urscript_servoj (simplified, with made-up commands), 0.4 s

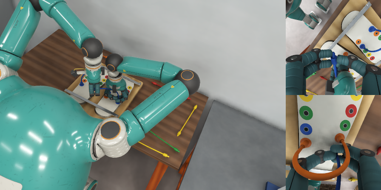R joints 130 58 -88 128 -81 84 -13, 387 -98 823, 3 -12 -99, 34 -93 12, 0, tips 0 -3 127, 12 3 131, -12 2 131. L joints 150 43 -82 123 -62 78 146, 303 -26 928, 3 -2 -100, 80 59 1, 6, tips 0 14 130, 12 -9 130, -12 -9 130. Torso joints 328. Base. Camera -280 -398 1752, 62 17 -76, 43 -89 15
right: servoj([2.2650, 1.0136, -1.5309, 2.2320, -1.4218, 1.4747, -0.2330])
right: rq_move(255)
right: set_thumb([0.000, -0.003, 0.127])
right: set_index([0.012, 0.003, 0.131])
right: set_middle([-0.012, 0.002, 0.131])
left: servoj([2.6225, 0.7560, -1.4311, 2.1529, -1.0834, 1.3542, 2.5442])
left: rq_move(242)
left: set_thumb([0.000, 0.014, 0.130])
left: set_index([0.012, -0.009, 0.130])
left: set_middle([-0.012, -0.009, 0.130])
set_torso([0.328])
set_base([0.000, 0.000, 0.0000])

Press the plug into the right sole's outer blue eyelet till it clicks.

right: servoj([2.2340, 1.0041, -1.5513, 2.2305, -1.4626, 1.4568, -0.2280])
right: set_thumb([0.000, -0.002, 0.129])
right: set_index([0.012, 0.000, 0.130])
right: set_middle([-0.012, 0.001, 0.131])
left: servoj([2.6210, 0.7559, -1.4317, 2.1475, -1.0831, 1.3565, 2.5388])
left: rq_move(255)
left: set_thumb([0.000, 0.009, 0.126])
left: set_index([0.012, -0.006, 0.128])
left: set_middle([-0.012, -0.004, 0.128])
set_base([0.000, 0.000, -0.0001])
